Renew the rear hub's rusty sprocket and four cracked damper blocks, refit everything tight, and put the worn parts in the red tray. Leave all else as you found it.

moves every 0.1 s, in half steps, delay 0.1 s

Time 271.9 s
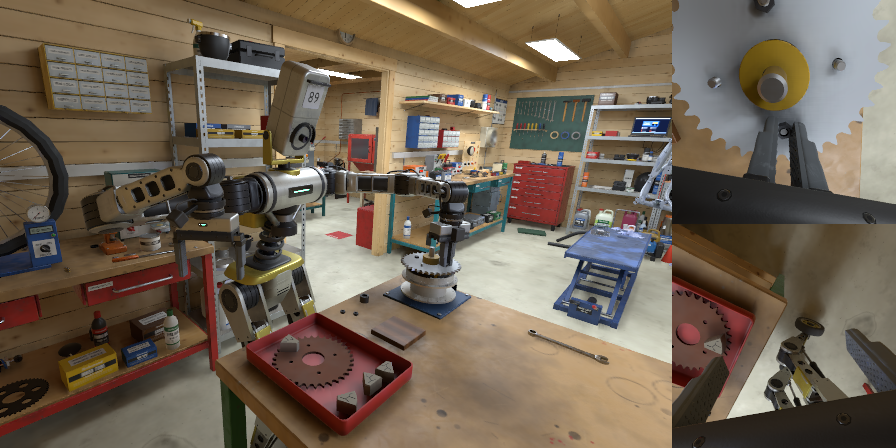C515 R436577419500600500400500507110e372550441 L583597494500600500592500540012e564547564

L500504500500620500500
L500504500500620500500
L500504500500620500500
L500504500500620500500
L500504500500620500500
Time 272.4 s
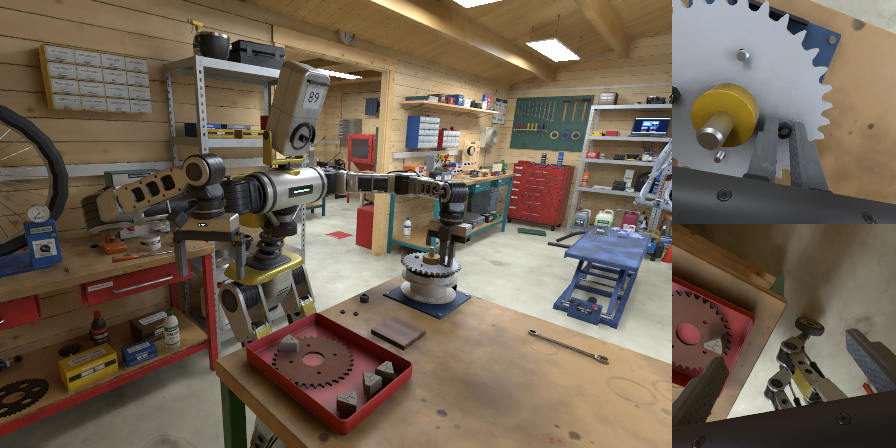C515 R436577419500600500400500507110e372550441 L583597494500600500569500428012e564547564

L500504500500620500500
L500504500502622500500
L500504500502622500500
L500504500500620500500
L500504500500620500500
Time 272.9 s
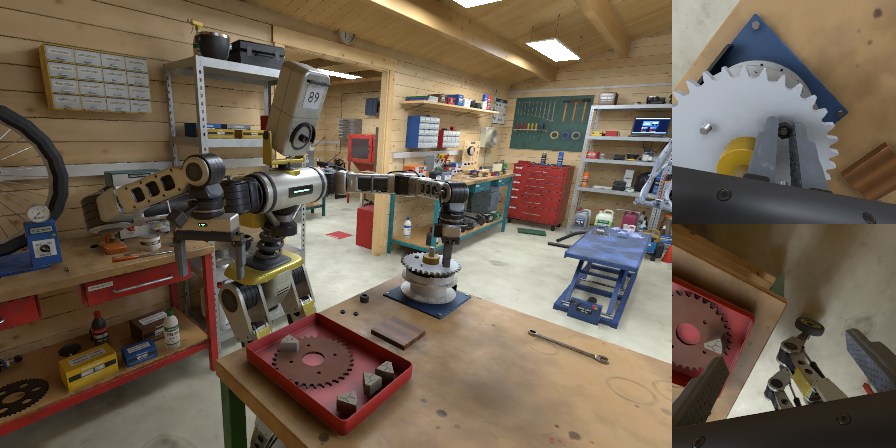C515 R436577419500600500400500507110e372550441 L583597494500600500467500406012e564547564

L500504500500612500500
L500502500500572500500
L500502500500528500510
L500502500500506500507
hold
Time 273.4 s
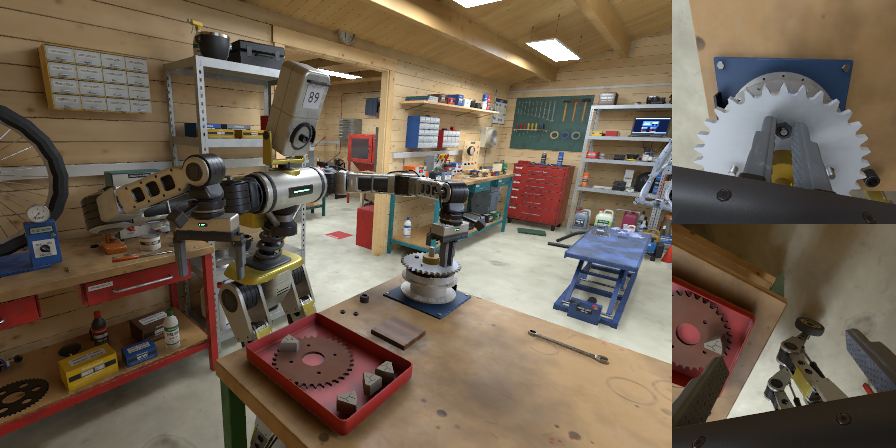C515 R436577419500600500400500507110e372550441 L583597494500600500416500445021e564547564

hold
L500498500500492500500
L500498500500450500500
L500500500500408500500
L500500500500388500500
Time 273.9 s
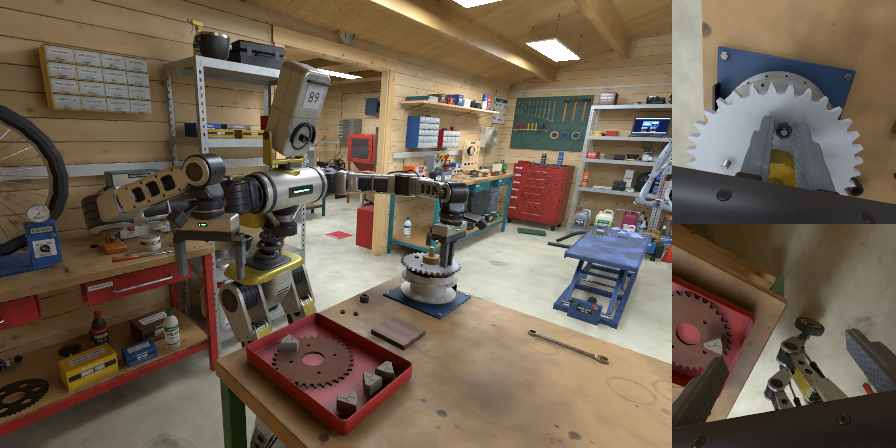C515 R436577419500600500400500507110e372550441 L583597494500600500432500426019e564547564

L500500500500382500500
L500500500500382500500e500492500
Re502504498 L500500500500382500500
L500500500500382500500
L500500500500382502500
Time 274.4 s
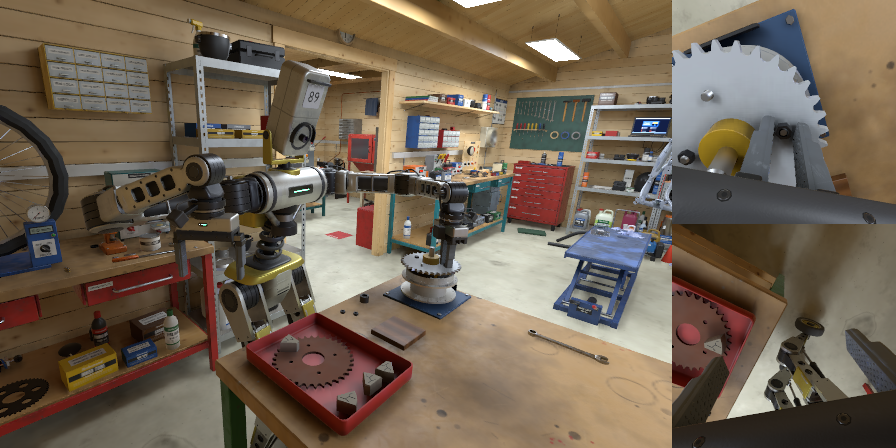C515 R436577419500600500400500507110e372550441 L583597494500600500534500406019e564547564

L500498500500382500500
L500500502500382500500
L500502500500384500500
L500500500500384500500
L500500500500382500500
